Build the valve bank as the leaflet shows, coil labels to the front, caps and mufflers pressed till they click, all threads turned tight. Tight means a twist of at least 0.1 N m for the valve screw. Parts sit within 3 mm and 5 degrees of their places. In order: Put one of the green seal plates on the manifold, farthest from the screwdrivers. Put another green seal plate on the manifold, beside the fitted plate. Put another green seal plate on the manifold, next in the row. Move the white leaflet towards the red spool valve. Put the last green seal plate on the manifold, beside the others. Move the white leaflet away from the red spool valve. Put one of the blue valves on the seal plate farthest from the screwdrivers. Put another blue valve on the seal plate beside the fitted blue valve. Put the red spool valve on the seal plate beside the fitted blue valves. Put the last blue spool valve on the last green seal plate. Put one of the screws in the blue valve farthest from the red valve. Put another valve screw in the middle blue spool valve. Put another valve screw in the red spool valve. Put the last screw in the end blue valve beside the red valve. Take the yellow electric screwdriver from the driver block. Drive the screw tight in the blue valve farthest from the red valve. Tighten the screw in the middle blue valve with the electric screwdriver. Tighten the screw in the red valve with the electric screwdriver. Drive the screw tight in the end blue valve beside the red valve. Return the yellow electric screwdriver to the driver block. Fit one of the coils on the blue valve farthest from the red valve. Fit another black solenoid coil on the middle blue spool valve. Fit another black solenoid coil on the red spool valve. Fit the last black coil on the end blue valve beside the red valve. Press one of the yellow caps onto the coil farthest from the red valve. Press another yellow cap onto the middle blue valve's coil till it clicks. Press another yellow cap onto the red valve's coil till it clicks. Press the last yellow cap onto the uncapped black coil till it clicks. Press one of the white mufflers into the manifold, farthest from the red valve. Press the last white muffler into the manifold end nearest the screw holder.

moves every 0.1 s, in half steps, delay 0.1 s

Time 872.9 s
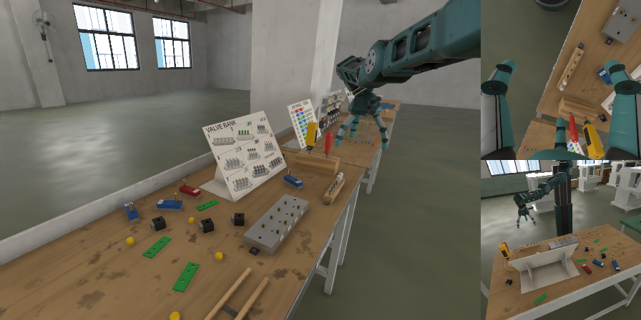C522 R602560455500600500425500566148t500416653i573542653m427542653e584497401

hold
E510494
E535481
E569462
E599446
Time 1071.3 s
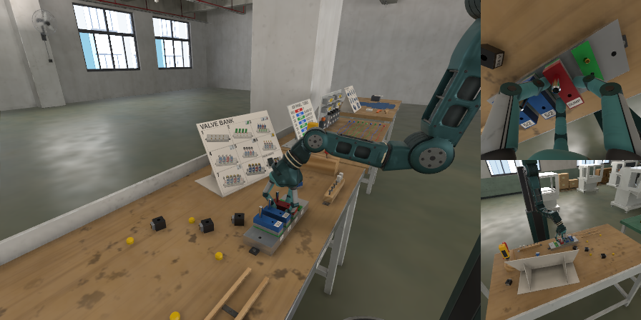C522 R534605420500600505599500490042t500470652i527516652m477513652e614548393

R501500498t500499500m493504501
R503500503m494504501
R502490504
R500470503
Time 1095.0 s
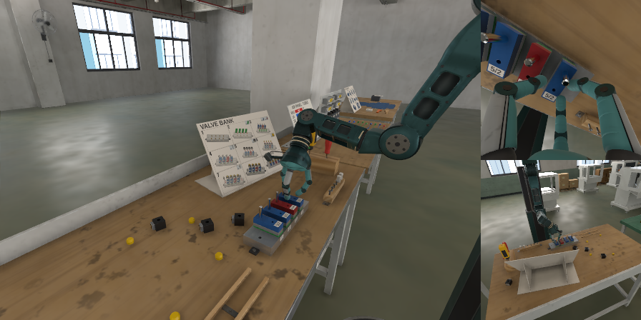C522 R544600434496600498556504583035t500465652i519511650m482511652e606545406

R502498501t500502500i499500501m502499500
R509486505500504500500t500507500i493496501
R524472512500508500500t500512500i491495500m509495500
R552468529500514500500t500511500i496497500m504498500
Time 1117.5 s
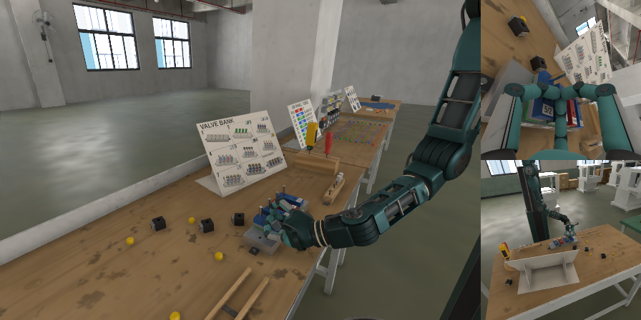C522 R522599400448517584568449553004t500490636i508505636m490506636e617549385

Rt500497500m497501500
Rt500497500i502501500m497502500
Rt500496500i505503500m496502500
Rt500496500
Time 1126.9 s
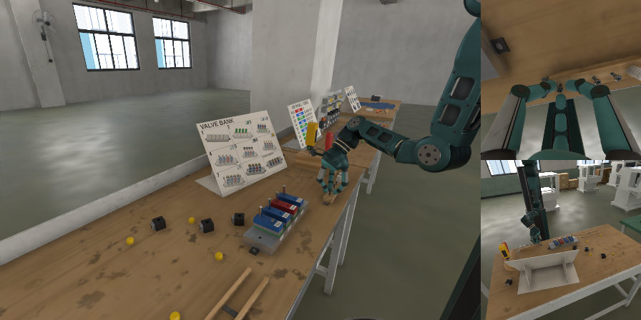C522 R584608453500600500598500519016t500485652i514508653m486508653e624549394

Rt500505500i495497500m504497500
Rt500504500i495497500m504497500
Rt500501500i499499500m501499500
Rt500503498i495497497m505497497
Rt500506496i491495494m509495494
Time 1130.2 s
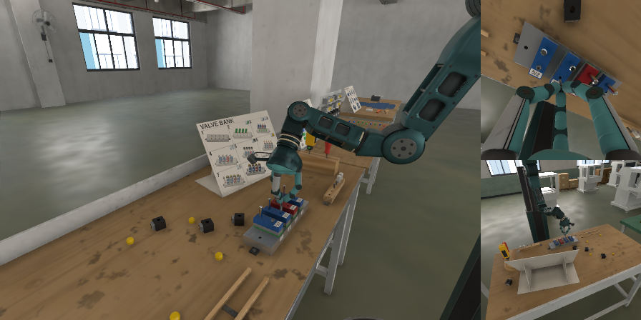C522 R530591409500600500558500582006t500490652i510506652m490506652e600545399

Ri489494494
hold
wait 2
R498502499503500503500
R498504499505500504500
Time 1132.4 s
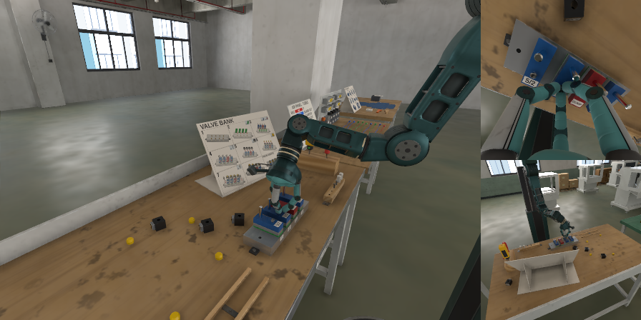C522 R530600409498600502558499582006t500490652i510506652m490506652e602546398

hold
hold
hold
Rt500503499i494497497m505497498
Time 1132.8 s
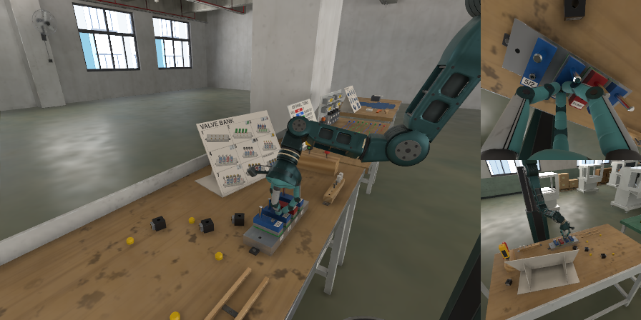C522 R530601409498600502558499582006t500490652i510506652m490506652e603546398

Rt500501500i499500500m501500500
Rt500499500i501500500m499500500
Rt500499499i502501499m499501499
Rt500498499i502501499m498501499
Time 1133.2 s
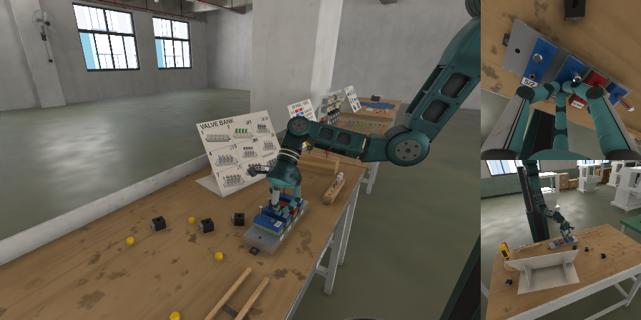C522 R530601409498600502558499582008t500489652i511506653m488507653e603546398

Rt500497500i502501500m498501500
Rt500495500i504502500m496502500
hold
Rt500497500m498501500
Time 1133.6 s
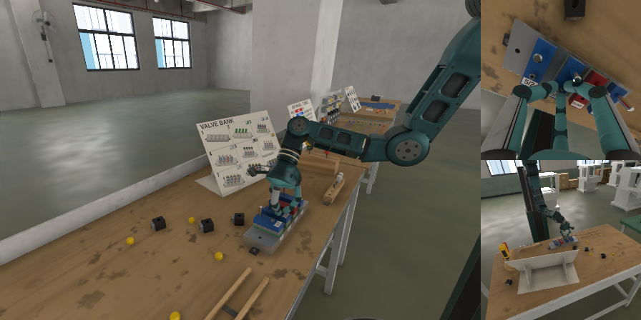C522 R530601409498600502558499582014t500485652i513508652m486508652e603546398

Rt500498501
R502490501
R505468504500502500500
R525458524500518500500
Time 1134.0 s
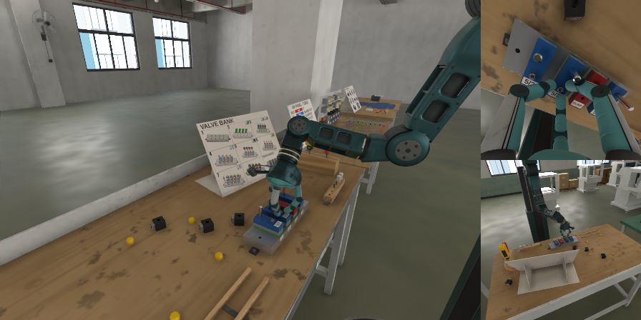C522 R530600409498600502558499582020t500482652i515509652m484509652e603546398

R560462553498542499500
R587472574497562500500
R594482580499570502500
R595490583500572500500
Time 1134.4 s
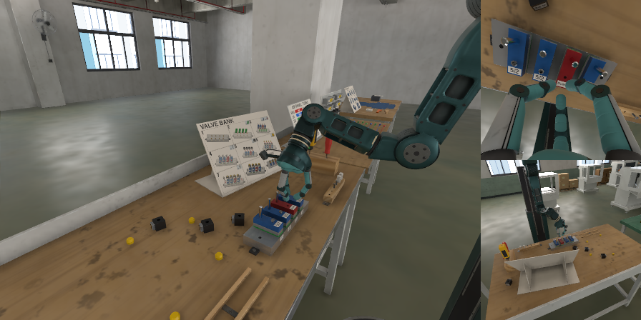C522 R541592419498600502578500563020t500481653i515509652m484509652e612548397

R592496584498576499500
R592500584498578499500
R592504584500580497500
R593506585500580497500
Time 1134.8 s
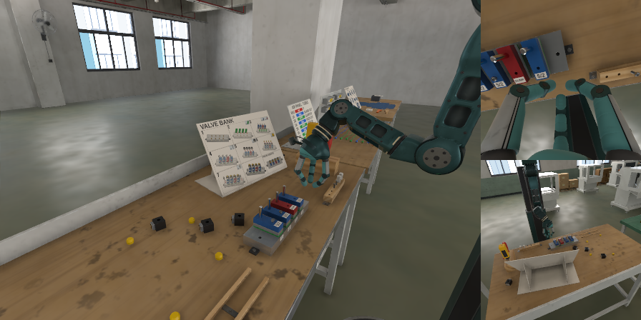C522 R561590437498600500599502513020t500481653i516509652m484509652e623549392

R593510585501580498500
R595514583501580498500
R592522581500580497500
R577528571500568497500
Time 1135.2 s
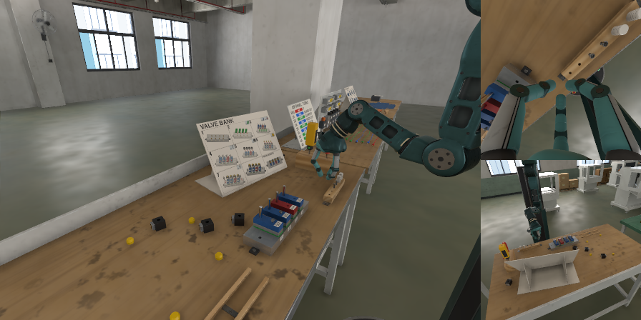C522 R581592454499600500589501455020t500481653i516509652m484509652e626549389

R555534552501546498500
R532534530503526497500
R514526512
R503516503
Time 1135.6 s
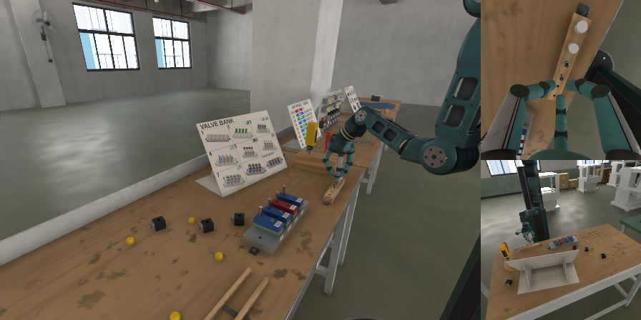C522 R593599466499600499567500426020t500481653i516509652m484509652e625549390

hold
hold
hold
hold
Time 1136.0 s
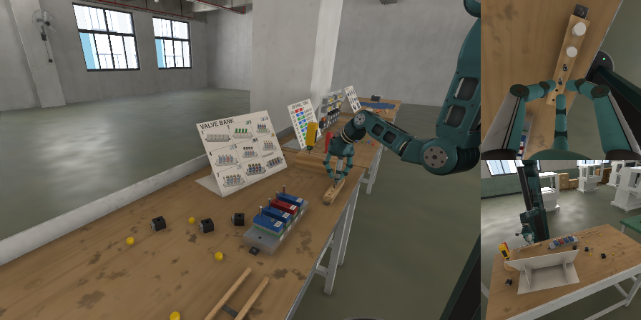C522 R594601466500600500566500425020t500481653i516509652m484509652e625549390

hold
R500510497500502500500
R500520497
R500524497
R500524500
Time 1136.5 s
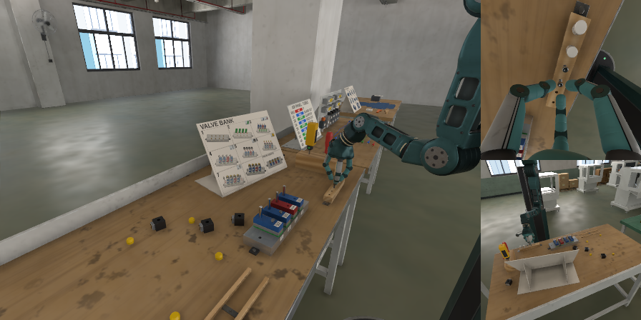C522 R594604466500600500566500425020t500481653i516509652m484509652e626549390

R500522500
R500514500
R500508500
R500502500
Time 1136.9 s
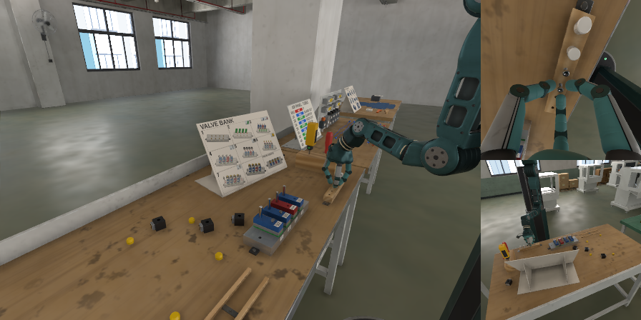C522 R594608466500600500566500425020t500481653i516509652m484509652e626549389

hold
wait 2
Rt500505500i496498501m503498501
hold
Rt500506500i496497500m504498500
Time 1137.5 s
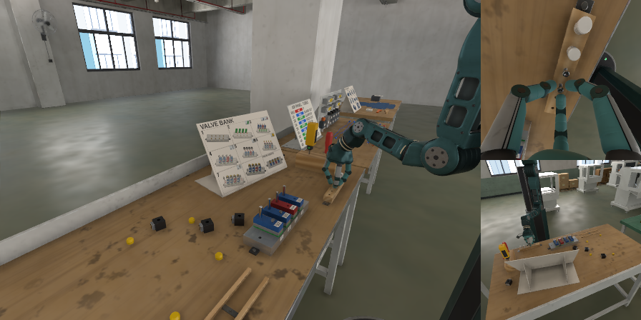C522 R594608466500600500566500425016t500484653i514508653m485508653e626549389

Rt500506500i494497500m505497500
Rt500505500i495497500m505497500
Rt500502499i498499499m501499499
Rt500504497i495497496m505497496
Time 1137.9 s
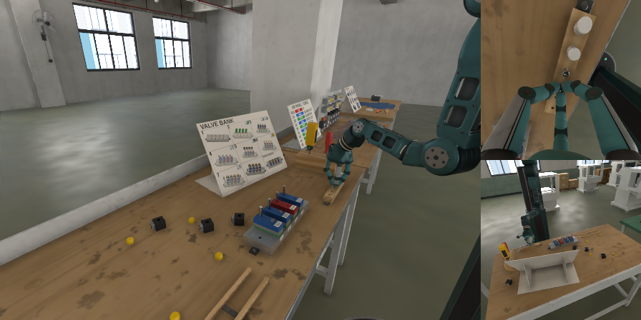C522 R594608466500600500566500425007t500489653i510506654m488507654e626549389

Rt500507496i491495494m510494494
Rt500509495i488493493m512493493
Rt500508496
hold
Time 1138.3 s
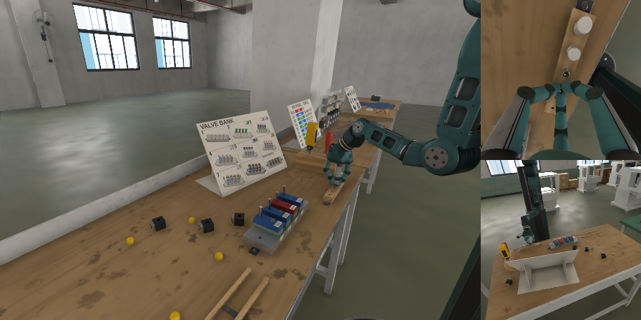C522 R594608466500600500566500425005t500490652i509505652m489506652e626549389

hold
R500478500i490494494
R497452497
R482428487500494500500
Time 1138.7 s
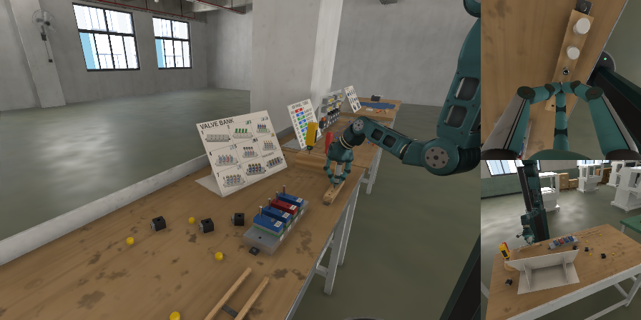C522 R594604466500600500566500425005t500490652i509505652m489506652e626549389

R464418472500484500500
R442428453500472500500
R424448438497462500500
R415466430497458500500
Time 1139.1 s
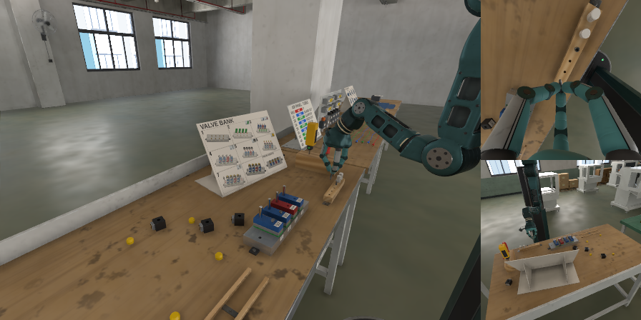C522 R584589458500600501576500435005t500490652i509505652m489506652e626549389

R409476428499456502500
R409484428499456502500
R408490426499456502500
R408494426497456500500
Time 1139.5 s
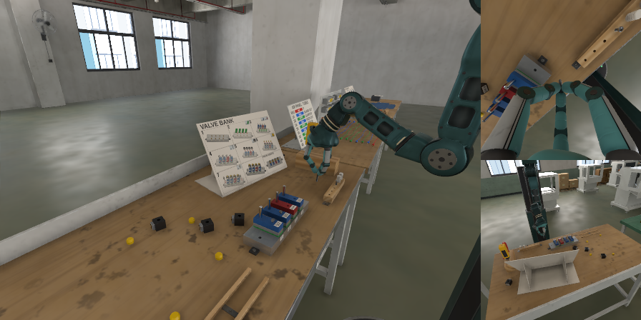C522 R565584442500600501593500463005t500490652i509505652m489506652e625549390

R408500426497458500500
R408506426499460502500
R411514429499464502500
R430524446499472502500
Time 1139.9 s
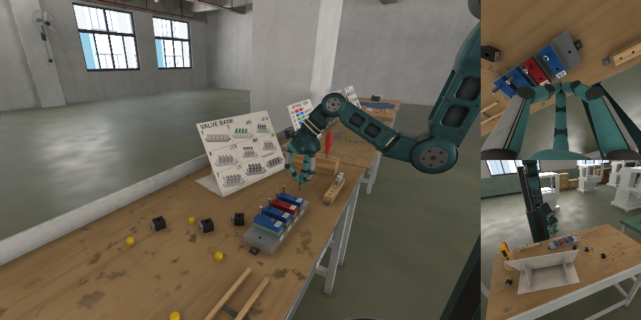C522 R546584427501600500600499493005t500490652i509505652m489506652e618549394

R458532466499482502500
R479528485
R494520495
R500510500
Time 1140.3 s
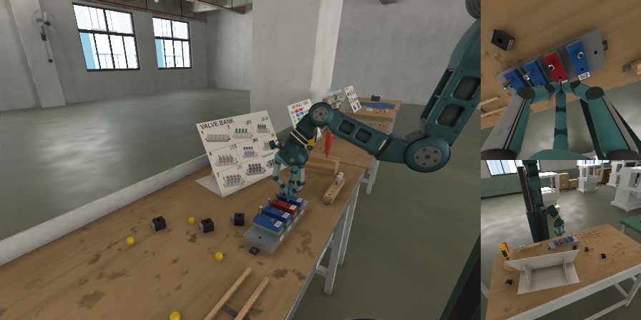C522 R538590420501600500600499504005t500490652i509505652m489506652e613548395

R502504501
hold
hold
hold
hold
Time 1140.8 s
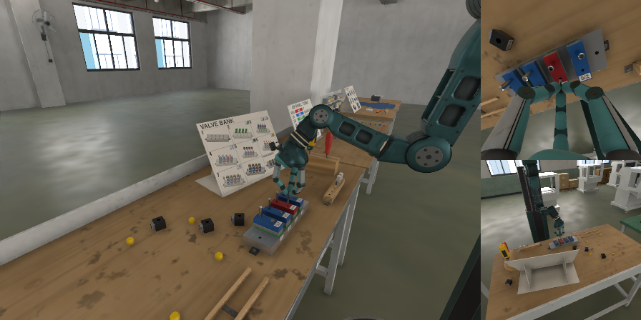C522 R538591420500600500600500504005t500490652i509505652m489506652e614548395

hold
R500500500
R500502500
R500506500
R500508500
R500510500
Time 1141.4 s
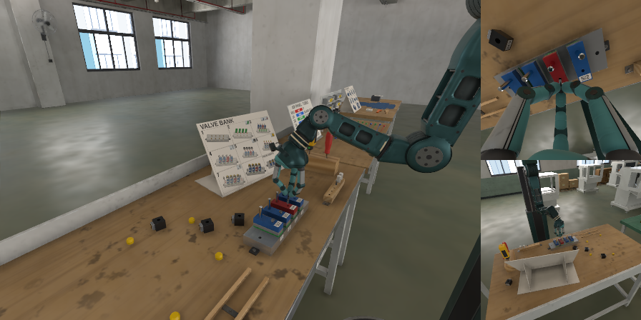C522 R538592420500600500600500504005t500490652i509505652m489506652e614548394

R500510500i489495494m511493493
R500512500i489495494m511493493
R500512500i489495494m511493493
R500510500i489495494
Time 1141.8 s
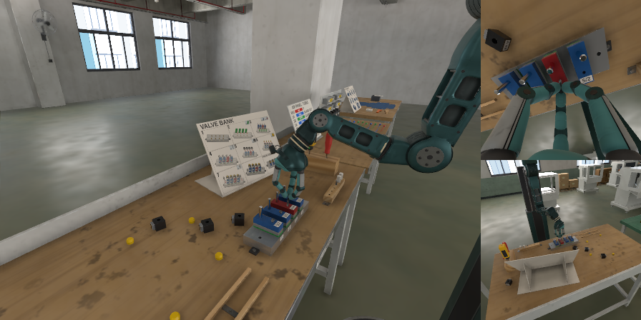C522 R538594420500600500600500504005t500490652i509505652m489506652e614548394

R500510500i489495494m511493494
R501512498i489495494m511493494
R501512498i489495494m511493494
R500510500i489495494m512492493
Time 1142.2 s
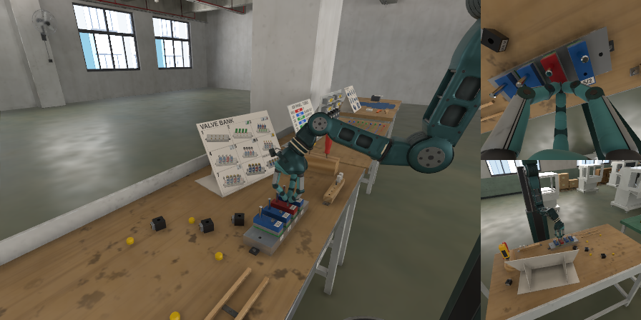C522 R538597420500600500600500504005t500490652i509505652m489506652e615549394

R500510500i489496494m512492493
R500510500i489496494m512492493
R500512500i489496494m511493493
R500512500i489496494m511493493
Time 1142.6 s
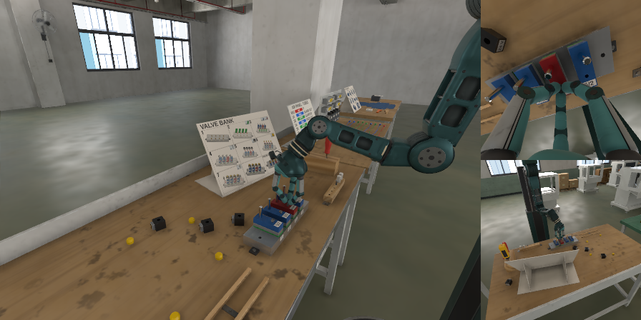C522 R538599420500600500600500504005t500490652i509505652m489506652e615549394

R500512500i489496494m511493493
R500508500i489496494m511493494
Ri489496494m511493494
Ri489496494m511493494
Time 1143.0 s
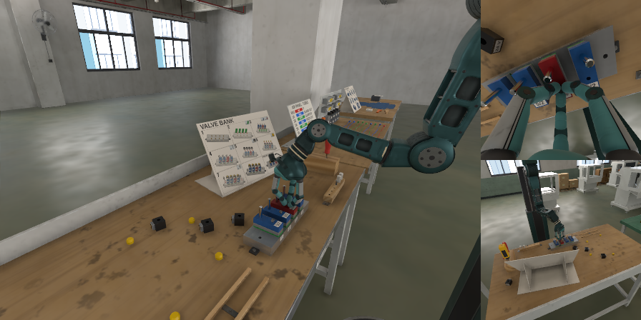C522 R538601420500600500600500504005t500490652i509505652m489506652e615549394

Ri489496494m511492493
Ri489496494m511492493
Ri489496494m511492493
Ri489496494m511492493
Rt500504498i494498497m506496497
Rt500501500i499500500m500500501
Rt500499500i501500500m499500500
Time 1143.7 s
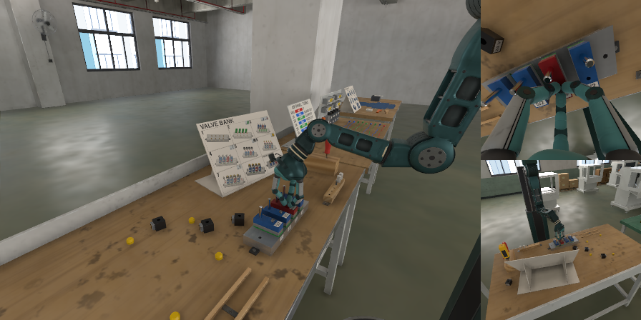C522 R538601420500600500600500504006t500490652i509505652m489506652e615549394

Rt500498500i501501500m499501500
Rt500498499i502501499m498501499
Rt500497500i502501500m497501500
Rt500495500i505503500m495503500
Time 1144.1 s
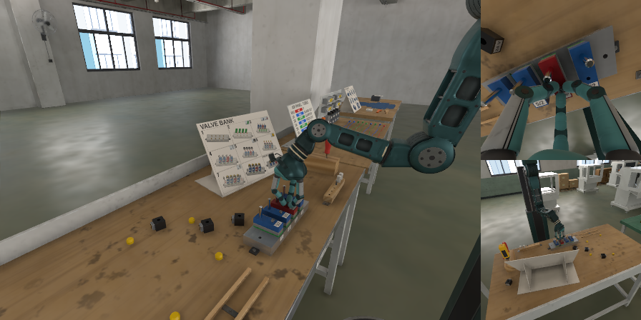C522 R538601420500600500600500504010t500487652i511506652m487507652e615549394

Rt500495500
Rt500495500
Rt500498500
R500488500
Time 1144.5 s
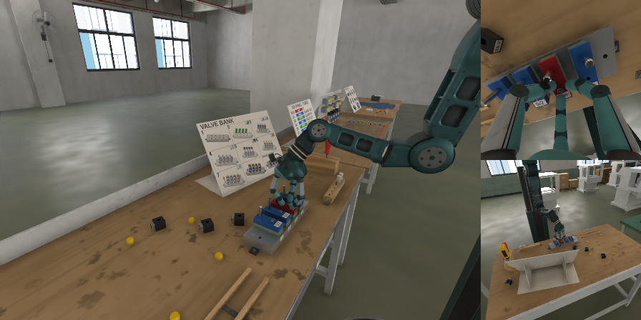C522 R538601420500600500600500504021t500481652i515509652m483510652e615549394

R503468503m501499500
R523458519502510501500t500502499i496498498m503498498
R555462547500524500500t500505498i492495497m508496497
R579472568500534500500t500501500i499500500m501500500
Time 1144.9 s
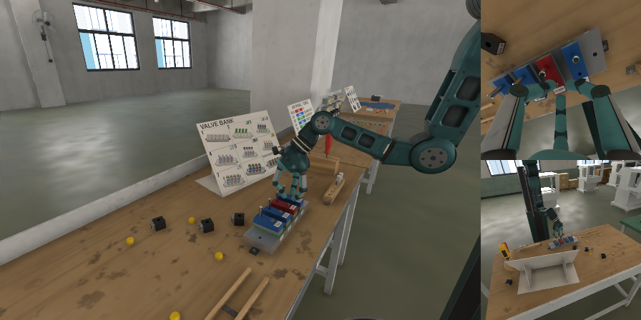C522 R541595423500600500600500498018t500482652i514508651m485509651e616549394

R588482575500540500500t500502499i498499499m503498499
R590490577501542498500t500497502i505503502m497502502
R587494577501544498500
R587500577500546497500
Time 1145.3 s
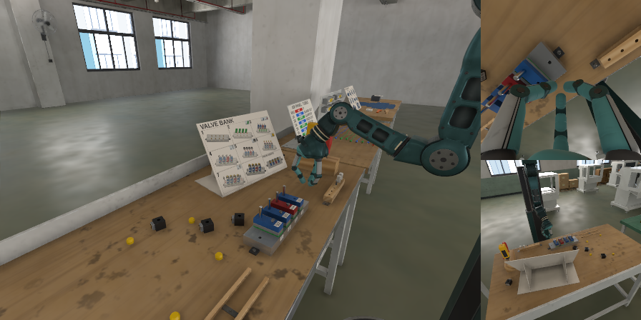C522 R560591439499600500595501469015t500483652i513508651m486508651e624549391

R588504578500546497500
R590506577501546498500
R590508577501546498500
R590514577503544497500
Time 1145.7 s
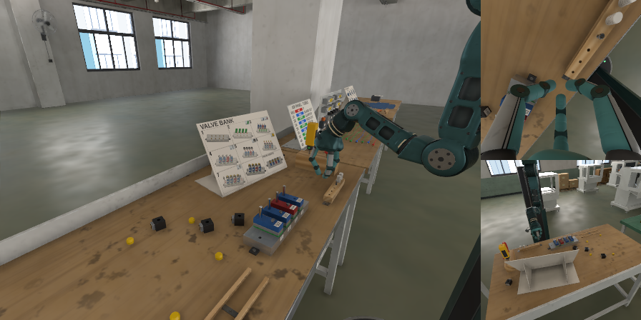C522 R579591455499600499579500439019t500482653i516509652m485509652e626549389

R587520577503542497500
R573528565501536498500
R552534547501526498500
R530532526501514498500
